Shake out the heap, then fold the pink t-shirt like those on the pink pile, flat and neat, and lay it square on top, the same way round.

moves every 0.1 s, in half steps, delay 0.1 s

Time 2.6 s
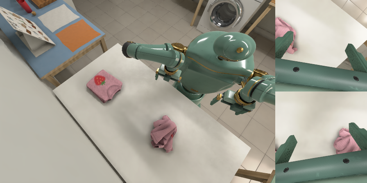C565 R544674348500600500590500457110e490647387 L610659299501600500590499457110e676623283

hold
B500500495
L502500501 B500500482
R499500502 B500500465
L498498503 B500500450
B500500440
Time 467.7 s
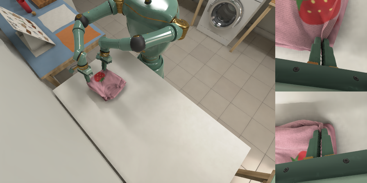C565 R405716375496595468419515556005e403657463 L434719399479588458418508557005e502639391

R500498503 L494498508
R502498504 L496498509
L493498510
L494498508
R502500501 L495500506
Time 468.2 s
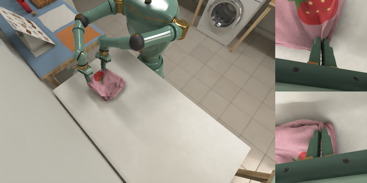C565 R405716375496595468419515556005e402657464 L432718401479588457418508557005e501640394

Le500512497
hold
R502498501
hold
hold
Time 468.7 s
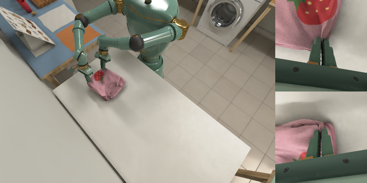C565 R405716375496595468419515556005e402657464 L431718402479588457419508557005e501641393

hold
R499500502498500499505 L499498502503498500514
R496500505498500499512 L498500503503498500512
R495500506 L496500505
R496498505500500500507 L495500506500500500507
R498498503
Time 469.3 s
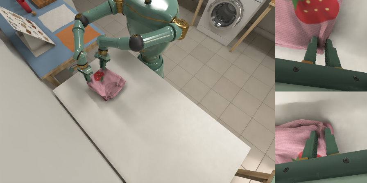C565 R404717376496594467419516556024e402657465 L430718402479588458418508557017e500642394

R496500502 L496500505
hold
R499498502 L499498502
R499492504 L499494502
R496488505 L498488503
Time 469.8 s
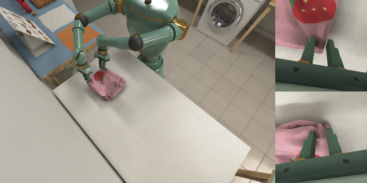C565 R404717377496594467419516556024e402657465 L430718403480588458418508557024e500642395

R498480503 L498480503
R500474500500500500505 L500474503500500500505
R504466498 L506466499
R508460496499500502506 L509462494500500500508
R516458489 L517458488
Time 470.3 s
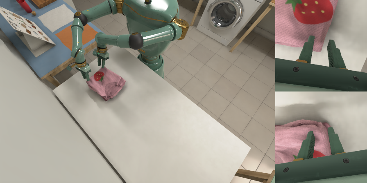C565 R404710377496594467419516556034e401653466 L430712403479588458418508557034e501637394

R526458482500500500512 L526456482500500500512
R540460473 L539460471
R548464466500500500510 L546468465500500500510
R547476467 L545478466
R539486471 L539486471
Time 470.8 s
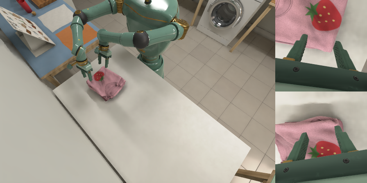C565 R413700370496594467419516556056e405648458 L439702396479588458418507557056e510628385

R522494484 L522494484
hold
R500498503500500500500
hold
R503500500
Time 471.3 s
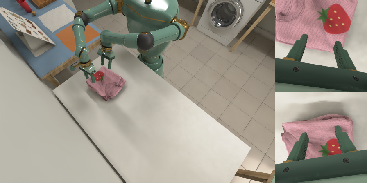C565 R417699367496594467419516556056e407647456 L443701393479588458418507557056e512627382

R508502496504500501500 L498502499503500500500
R515504494509500502500 L495506496504500501500
R523508492513500502500 L494510495507502500500
R529512491518500503500 L492516494510502500500
R528516493520502503500 L491520496512502501500
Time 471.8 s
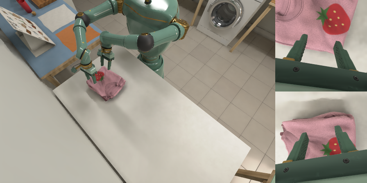C565 R420700366495597475419511557056e413646449 L441703393479590462419505558056e512630380

R524520495519502504500 L492524497512502501500
R517526498515500504500 L494526498509502502500
R513528500509500502500 L494530501
R510534500 L493534500502500501500
R508540499 L494538501
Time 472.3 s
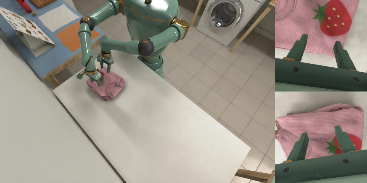C565 R425707365493599488419501559056e420648442 L439710392478593469419500559056e512637378

R506536499 L497534500
R504526501 L497524500500500500500
R503514502 L499512502
R500504503
hold
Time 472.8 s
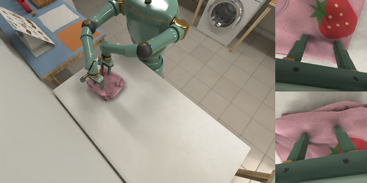C565 R426715364493599488419501559056e420652441 L438717392478593470419500559056e511641379

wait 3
R502500501 L502500501
R502502501 L502502501
R502504501 L500504500
R502504501 L500504500
R502504501
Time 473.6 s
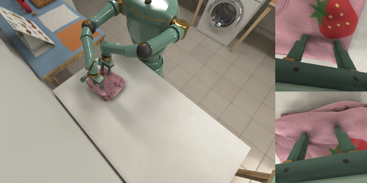C565 R426715364493599488419501559056e420652442 L438718391478593470419500559056e511641379

L499502502
R502502501 L499504502
hold
R500502500
R500502500 L502500501
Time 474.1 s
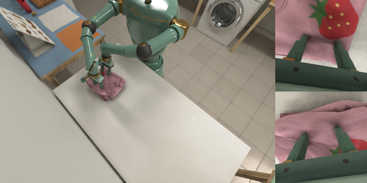C565 R426716365493599488419501559056e420653442 L438719392478593470419500559056e511642379

R502504501 L500502500
L500502500
L500502500
R500502503
L500502500
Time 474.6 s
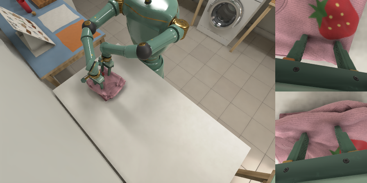C565 R426717365493599488419501559056e420653441 L438719391478593470419500559056e511642379

R500502500
L502502501
R502500501
hold
L500500500
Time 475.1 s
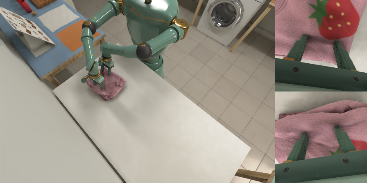C565 R426717365493599488419501559056e420653442 L438720391478593470419500559056e511642379

R500498500 L500498500
R500488500 L500488500
R498474499 L500474500
R498460499 L502462501
R501454498 L503454502
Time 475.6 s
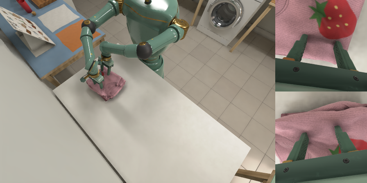C565 R426714364493599488419501559056e420652442 L438716391478593470419500559056e511641379

R505456496498500499500 L510456497505500496500
R509462492497500498500 L517462490510500493500
R515468486 L530470480512500491500
R522472481496500499500 L537474473512500491500
R520478483 L537482473510500493500
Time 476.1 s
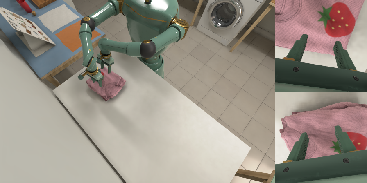C565 R429703361494599485419504559056e422646440 L444705388483596477419500559056e518634374

R517486488497500500500 L530488480506500495500
R509494494 L517494490
R504498498 L505498496501500498500
hold
hold
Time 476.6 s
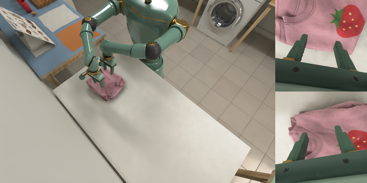C565 R431701360494599484419504559056e423645439 L448704385486597481419500559056e521633371

R502500494 L509494504497500500503
R501502486500500500503 L518490509496500502508
R501506478497500500500 L528486513494500505500
R503512475497500500496 L532484517492500507504
R503516475499500502500 L531484518494500505500
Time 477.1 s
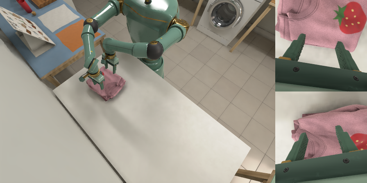C565 R432703355494598483419505559053e428647436 L453701387482596477419500559068e525629369

R503518480498500503500 L531484515492500504505
R502522487 L529486514493500502500
R500526493 L526486515496500502505
R501532496 L523486512
R502536497 L523488509
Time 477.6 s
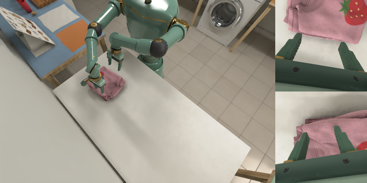C565 R432710351493598483419504559053e433651433 L460697391479594472419500559078e529625368

R501532498 L518492509
R502526501 L512494507
R502514501500500500497
R502502501500500500496 L502498501500500500505
hold
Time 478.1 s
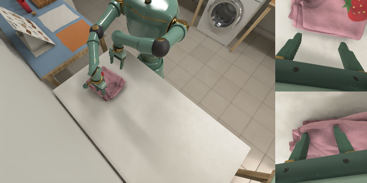C565 R432716351493598483419504559049e434655432 L463696392480594472419500559082e530623368

R500498500500500500503 L500500503
L500500503500500500497
hold
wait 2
R499500502
R499502502
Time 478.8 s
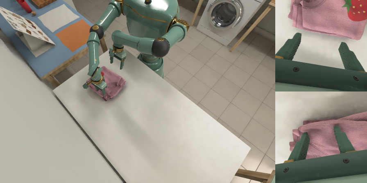C565 R432716351493598483419504559052e434655432 L463696392480594472419500559080e530623368

R502504501
hold
R502502501
hold
R500502500
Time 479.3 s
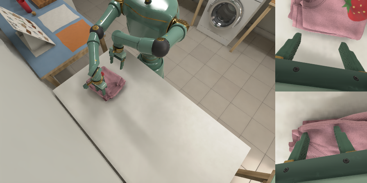C565 R432717351493598483419504559052e434655432 L463696392480594472419500559080e530623368

hold
R502502501
hold
R499502502
hold
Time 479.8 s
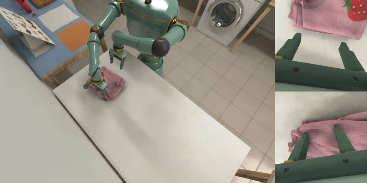C565 R432717351493598483419504559052e434655432 L463696392480594472419500559080e530623368

hold
hold
R502488501
R502476501
R500464500497500500500
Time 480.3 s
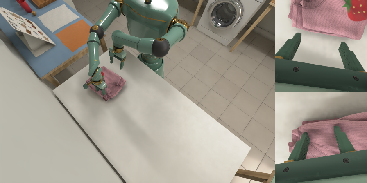C565 R432715351493598483419504559052e433654432 L463696392480594472419500559080e530623368

R500456500
R495458506
R486464515
R475468524
R466474529
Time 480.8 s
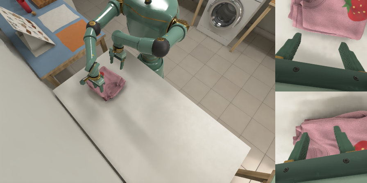C565 R430706353492598481419505558052e430649434 L463696392479594472419500559080e530623368

R469480529
R475488524
R486494512
R496498505
hold
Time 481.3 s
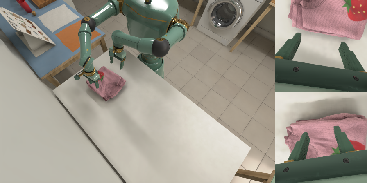C565 R424702359493598481419505558052e422646440 L463696392480594472419500559080e530623368

hold
R488498509502500501497
R476500519502500501491
R466502529502500501500
R459506535504500501494
R462508531
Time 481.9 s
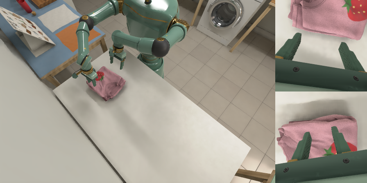C565 R417703364492598483419503559037e417645445 L463696393480594472419500559080e530623368

R468512526502500501497
R477516521503500502500
R486520515
R493532510
R495542506
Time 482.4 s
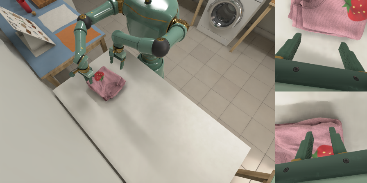C565 R411709369491598485419501558034e413648448 L463696392479594472419500559080e530623368

R498540506
R499530504
R500516503
hold
hold
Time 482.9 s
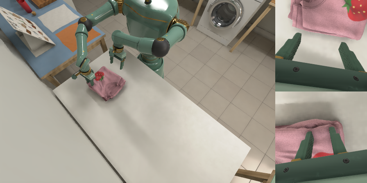C565 R410716370491598485419501559034e413652449 L463696392480594472419500559080e530623368

hold
R502500501
R502502501
R502504501
hold
R500502500
R500502500
R502502501
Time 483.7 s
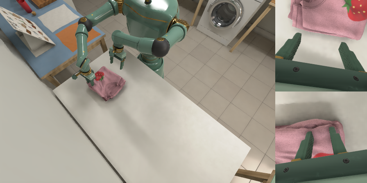C565 R410716370491598485419501559034e413652448 L463696392480594472419500559080e530623368

R502502501
R500504500
hold
hold
R502502501
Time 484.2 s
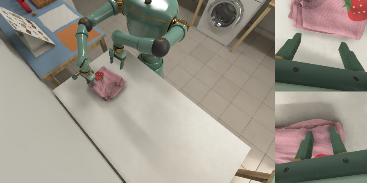C565 R410717369491598485419501559034e413653448 L463696392480594472419500559080e530623368

hold
hold
hold
R499490502
R499478502
R500466500
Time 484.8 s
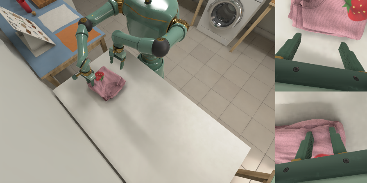C565 R410716370491598485419501559034e413652449 L463696392480594472419500559080e530623368

R503458500498500499514
R506454499496500499500
R510456497492500501520
R518456496489500504500
R524460498489500504507
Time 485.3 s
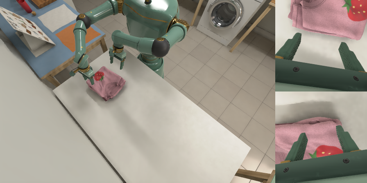C565 R412705369490598481419503559063e411646451 L463696392480594472419500559080e530623368

R524468498492500501500
R520478497494500501500
R511486498
hold
hold
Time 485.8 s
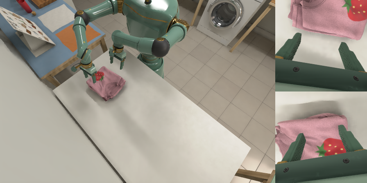C565 R416699368488596475419505558070e410643452 L463696392480594472419500559080e530623368

hold
R508488506497500500504 L513488492503500502503
R516472512495500504512 L527476480507502508509
R527454517494500505500 L541464468512502511500
R537444525491500506508 L551458458513502512506
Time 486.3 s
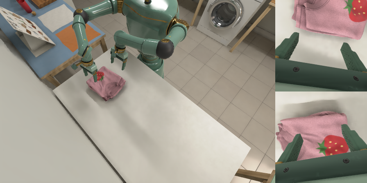C565 R420693371486595472419505558082e409640455 L468692389475594477420493560089e540623363

R540442530491500506500 L556454455514504515500
R541442533491500506508 L556456455514504515506
R544444535494500505500 L559458451510502510500
R547448540495500504508 L560460450503500502506
R549450544496500505500 L561460448
